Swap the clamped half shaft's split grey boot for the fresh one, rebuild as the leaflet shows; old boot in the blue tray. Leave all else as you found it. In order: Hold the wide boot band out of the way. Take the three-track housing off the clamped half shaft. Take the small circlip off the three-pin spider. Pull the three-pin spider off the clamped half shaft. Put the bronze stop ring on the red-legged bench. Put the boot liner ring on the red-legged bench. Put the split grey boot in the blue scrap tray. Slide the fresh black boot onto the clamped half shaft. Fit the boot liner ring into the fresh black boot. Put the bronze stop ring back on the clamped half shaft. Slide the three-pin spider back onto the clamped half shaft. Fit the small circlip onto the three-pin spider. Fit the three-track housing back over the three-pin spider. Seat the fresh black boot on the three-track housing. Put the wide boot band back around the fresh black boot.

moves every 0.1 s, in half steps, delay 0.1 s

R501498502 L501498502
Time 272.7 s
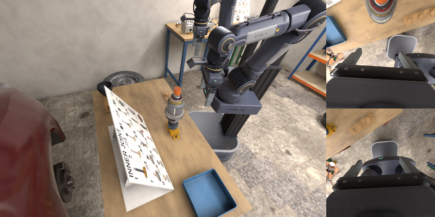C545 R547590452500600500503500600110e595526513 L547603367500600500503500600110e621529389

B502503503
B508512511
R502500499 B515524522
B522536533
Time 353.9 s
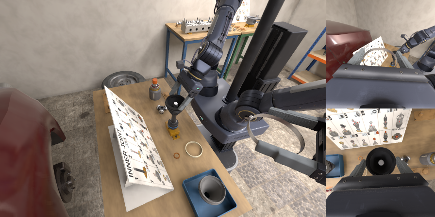C545 R516613365453587483464499593088e572527439 L548554288422518559560500580092e638547318

R501542502
R501528502
R501522502500500500520
R501514502
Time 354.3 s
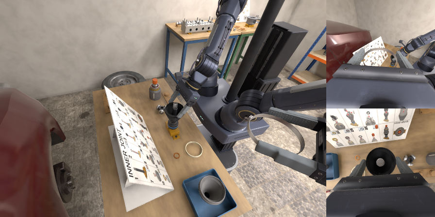C545 R516624365453586482464500593088e573528433 L548554288422517559560500580092e638547318

hold
hold
hold
hold
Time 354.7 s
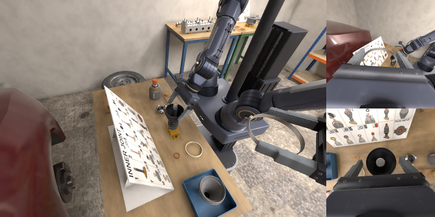C545 R516625365453586482464500593108e574529431 L548554288422517559560500580092e638547318

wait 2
R501480502
R501458502
R501428502
R506414495
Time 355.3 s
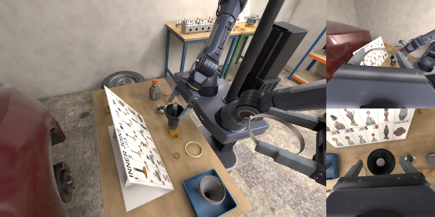C545 R516623365453587482464500593108e573528434 L548554288422517559560500580092e638547318

R526432467
R548462439500500500460
R559498425501500497460
R559522429503500492460
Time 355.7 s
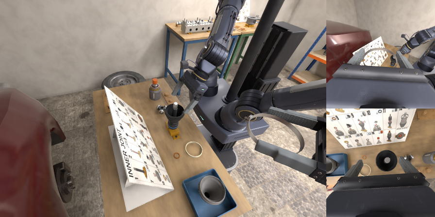C545 R519609360453587482464500593108e574527436 L548554288422518559560500580092e638547318

R552542442507500479500
R545552456511500468500
R537558466512500465460
R537562471513500463465
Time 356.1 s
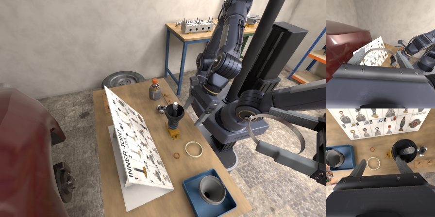C545 R531615345465593487465500593081e573532423 L548554288421517559560500580092e638547318

R533562473513500463500
R531564476512500465500
R527570478510500471500
R523576482507500479500
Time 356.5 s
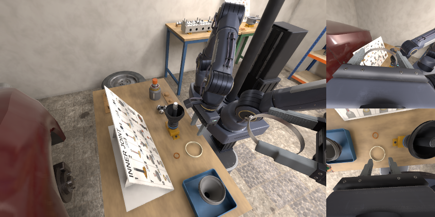C545 R538629339489599496465500594046e564539411 L548554288421518559560500580092e638547318

R514588489505500487500
R508588494
R504570498
R501548502
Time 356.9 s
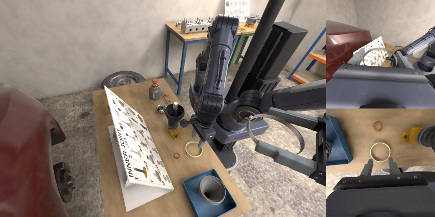C545 R542646336500600501465499594046e559547401 L548554288422518559560500580092e638547318

R499522503
R501508502
hold
hold
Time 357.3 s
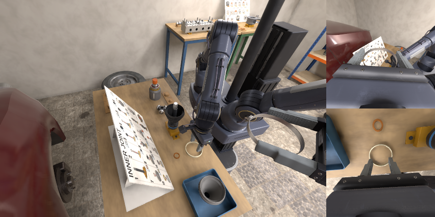C545 R542653336500600500465500594046e559550398 L548554288422518559560500580092e638547318

R501512502
R501524502
R499536503
R501536502
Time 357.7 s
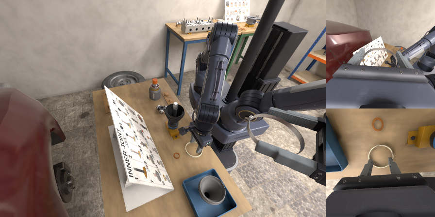C545 R542655336500600501465500593046e559551397 L548554288422517559560500580092e638547318

R502532504
R501522502498500501518
R499512503
R501506502
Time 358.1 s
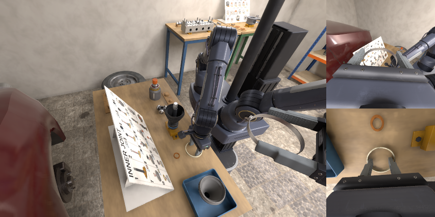C545 R542662336500600500465500593046e558554395 L548554288422517559560500580092e638547318

hold
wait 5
R501498502
R501480502
R501456502
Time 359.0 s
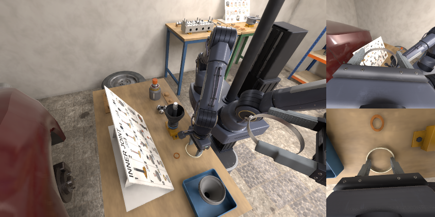C545 R542663336500600500464500593057e558554395 L548554288422517559560500580092e638547318

R501424502
R499404503
R496388506
R491386513e510462544
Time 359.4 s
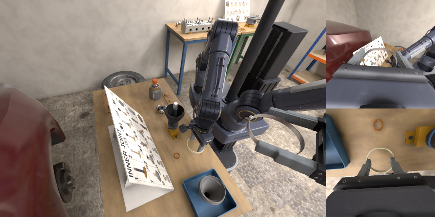C545 R542652336500600500464500593057e559548400 L548554288422517560560500580092e638547318

R483390524
R475396535
R464400544
R456406552
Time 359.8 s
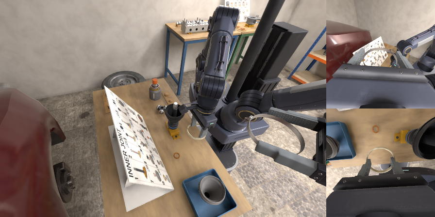C545 R538626340500600499465500593057e560540411 L548554288422517560560500580092e637548318

R450420562
R441436571
R433460582
R432488580
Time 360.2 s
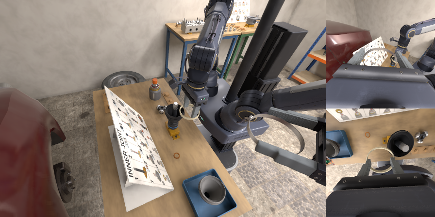C545 R528609352500600499464500593057e556533424 L548554288422517560560500580092e637548318

R447530561
R469564537
R488568517
R497550508
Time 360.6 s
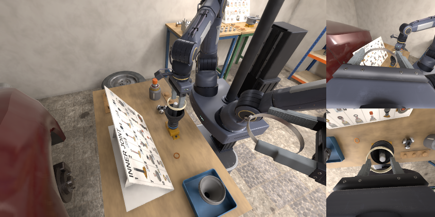C545 R517614365500600500464500593057e552531431 L548554288422518559560500580092e637548318

R502526504
R501508502500500500500
hold
hold
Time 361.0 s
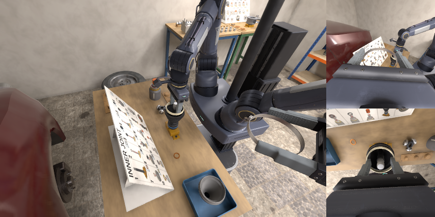C545 R517621365500600500464500593057e551532429 L548554288422517559560500580092e637548318

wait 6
R502500504
R504504503
R504508503
R504510503
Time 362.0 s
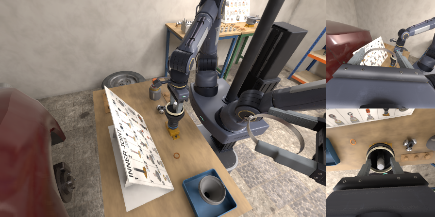C545 R517622365500600500464500593057e551532429 L548554288422517559560500580092e637548318

R502508504
R501508502
R501508502
R501510502
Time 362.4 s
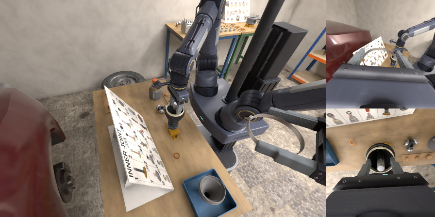C545 R517624365500600500464500593057e551532429 L548554288422517559560500580092e637548318

R501510502
R501510502
R502508504500500500490
hold
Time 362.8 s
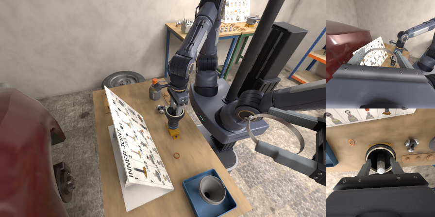C545 R517626365500600500464500593057e550533428 L548554288422517559560500580092e637548318

R501500502
R501500502
hold
hold
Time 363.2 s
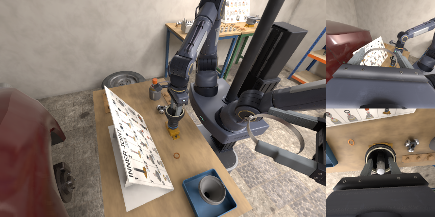C545 R517626365500600500464500593047e550533428 L548554288422517559560500580092e637548318

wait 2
R501480502
R501458502
R501432502
R501420497
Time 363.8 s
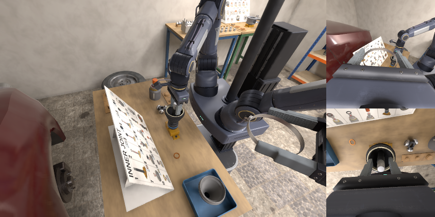C545 R517622365500600500464500593047e551532429 L548554288422517559560500580092e637548318

R504432467
R509458431500500500495
R512492405
R511520404
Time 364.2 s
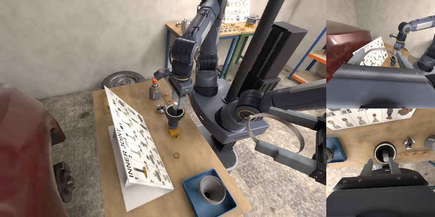C545 R517610361500600500465500593047e552533427 L548554288422518559560500580092e638548318

R509548413e497548415
R508568425e498550423
R509580436
R507590441
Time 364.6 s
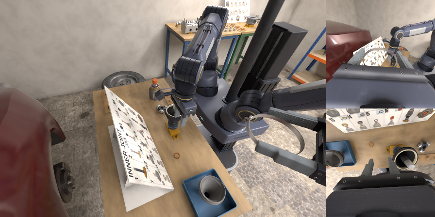C545 R519617340500600501465499594042e551542410 L548554288421518559560500580092e638547318

R504596454
R503598465
R504594480
R503590492
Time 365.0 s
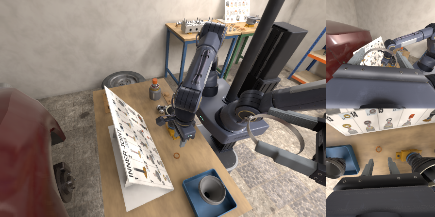C545 R520634330500600501465499594042e549553398 L548554288421518559560500580092e637547318

R502568499
R500542500
R501522502
hold
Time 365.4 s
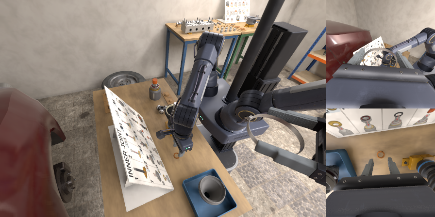C545 R520651328500600500465500593042e547559393 L548554288422518559560500580092e637547318

hold
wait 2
R501512502
R501526502
R502538504
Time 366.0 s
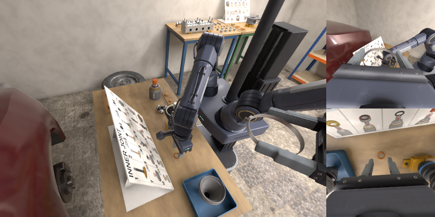C545 R520653328500600500465500593042e547560393 L548554288422517559560500580092e638547318

R501538502
R501530502
R501522502500500500478
R501512502
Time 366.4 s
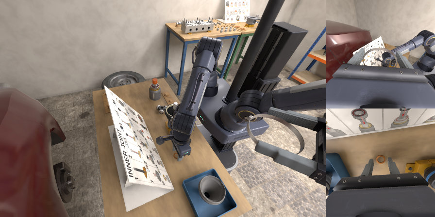C545 R520661328500600500465500594042e546563391 L548554288422518559560500580092e638547318

hold
hold
hold
hold
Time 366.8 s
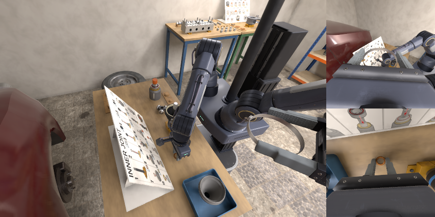C545 R520663328500600500465500594029e546564390 L548554288422518559560500580092e638547318

hold
R502480504
R502456504
R501424502
R501404502
R501390506
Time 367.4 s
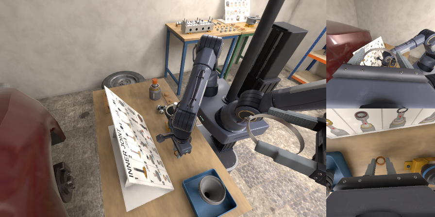C545 R520655328500600500465500594029e547560393 L548554288422517560560500580092e638547318

R499388516
R499388530
R496394542
R496398555
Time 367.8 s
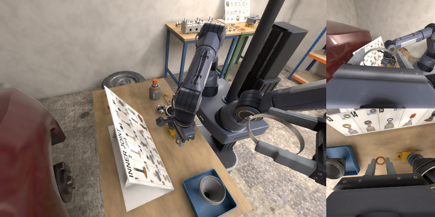C545 R520633331500600500465500594029e549551401 L548554288422517560560500580092e638548318

R495406567
R495420580
R494440592
R491470600e513454578
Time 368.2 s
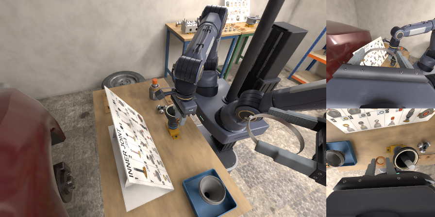C545 R519615341500600500465500594029e551539414 L548554288422517560561500580092e638548318

R490496598
R492508580
R493506554
R497502526
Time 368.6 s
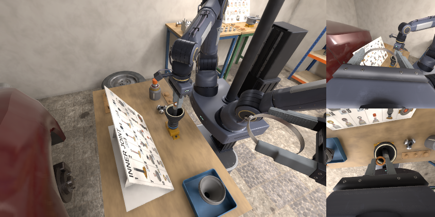C545 R517611362500600500465500593029e552531429 L548554288422517560560500580092e638547318

R501502511
hold
hold
hold
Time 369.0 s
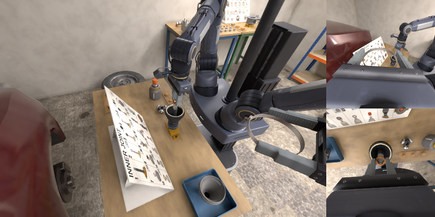C545 R517611365500600500465500593029e553531432 L548554288422517559560500580092e638547318

R501502502
R501506502
R502510504
R502510504
R501510502
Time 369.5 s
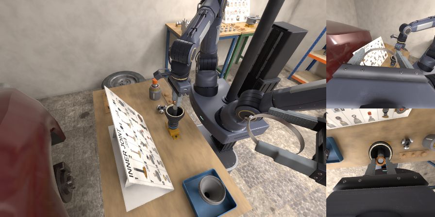C545 R517613366500600500465500594029e552531431 L548554288422517559560500580092e638547318

R501510502
R501512502
R501510502
R501510502
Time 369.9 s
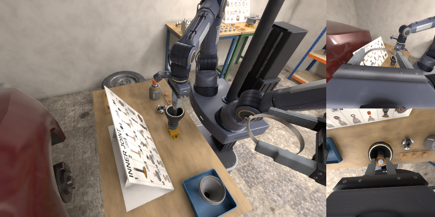C545 R517615365500600500465500594029e552531431 L548554288422518559560500580092e638547318

R501510502
R501510502
R501510502
R501510502
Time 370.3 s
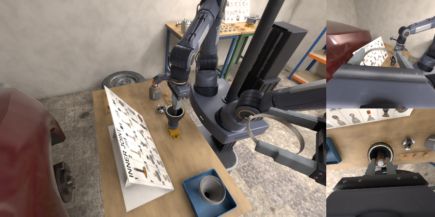C545 R517618365500600500465500594029e552531430 L548554288422517559560500580092e638547318

R501510502
R501508502
R501508502500500500513
R501506502
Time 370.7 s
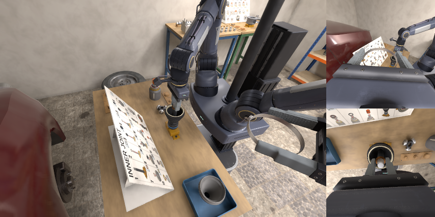C545 R517620365500600500465500594029e551532429 L548554288422517559560500580092e638547318

R501504502
hold
hold
hold
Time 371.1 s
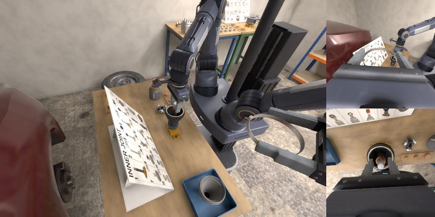C545 R517621365500600500465500594042e551532429 L548554288422517559560500580092e638547318

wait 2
R502478504
R501458506
R494440521
R485438543
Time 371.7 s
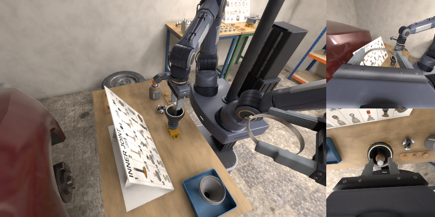C545 R517615366500600500465500594042e552531431 L548554288422517559560500580092e638547318

R471462572
R463500593500500500536
R460536597
R469558586
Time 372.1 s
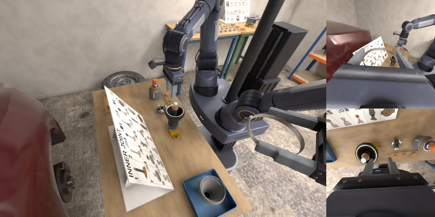C545 R510611381500600500465500594042e552528442 L548554288422517560560500580092e638547318

R471576574
R474588566
R478596555
R483600544
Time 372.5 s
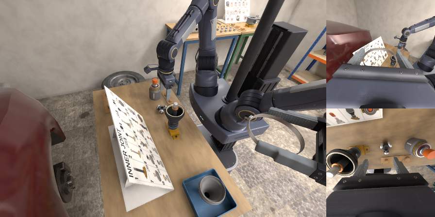C545 R505625394500600500465500594073e548528448 L548554288422517559560500580092e638547318

R489598528e467518460
R495594513e467522451
R500572504e473520458
R501548502
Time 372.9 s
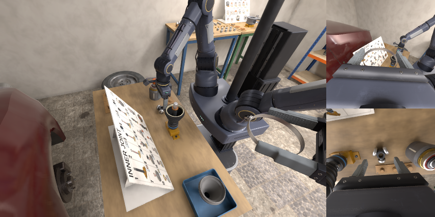C545 R502648400500600500465500594078e541532440 L548554288421518559560500580092e638548318

R501522502
R501508502
hold
hold
R500504500500494500500
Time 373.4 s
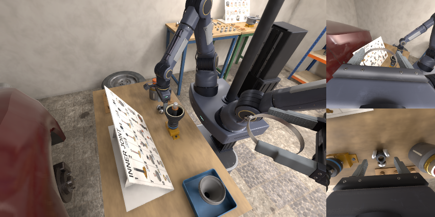C545 R502652400500600500465500594078e538534436 L548554288422518559560500580092e638548318

R500514500500490500500
R498528501500490500500
R499536503
R501534502
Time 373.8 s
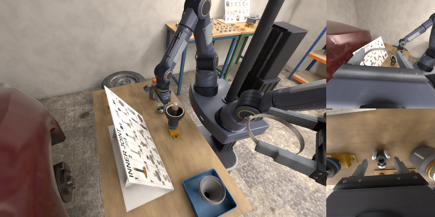C545 R502655400500600500460500592078e536535435 L548554288422518559560500580092e638548318

R503524501498500501472
R501512502
R502506504
hold
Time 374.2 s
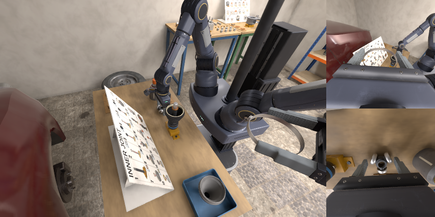C545 R502660400500600500459500591078e534538432 L548554288422518559560500580092e638548318

R501500502
hold
hold
hold
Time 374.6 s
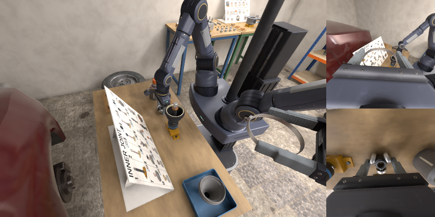C545 R502661400500600500459500591064e533538432 L548554288422517559560500580092e638548318

hold
R501478502
R501456502
R501426502
R501408502
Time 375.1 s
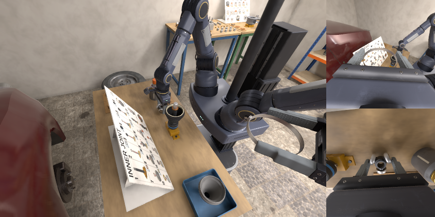C545 R502657400500600500459500591064e535536434 L548554288422517560560500580092e638548318

R504392494
R507390488
R512390474
R517396463502498499500
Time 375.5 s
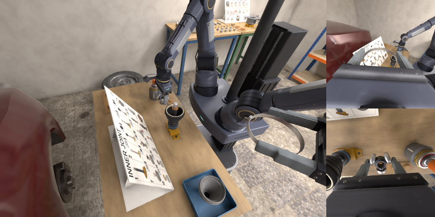C545 R502640399500600500459500591064e544530445 L548554288422517560560500580092e638548318

R523400451
R526408443500498500500
R531426431
R536446418
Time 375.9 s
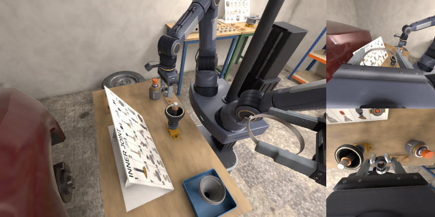C545 R507616389500600500458500591064e550528447 L548554288422517559560500580092e638548318

R539474412
R533496417
R528506433
R518504455
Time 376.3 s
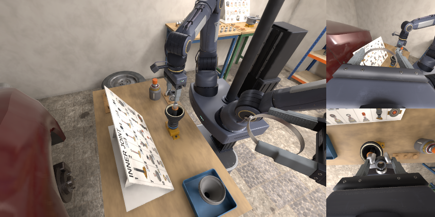C545 R514610372500600501458499591064e551529437 L548554288421517559560500580092e638548318

R510500480
R505498496
hold
hold
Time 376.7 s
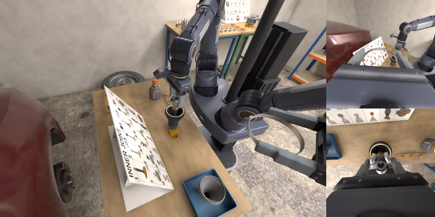C545 R516611365500600500458500591064e551531432 L548554288422518559560500580092e638547318

hold
hold
hold
hold
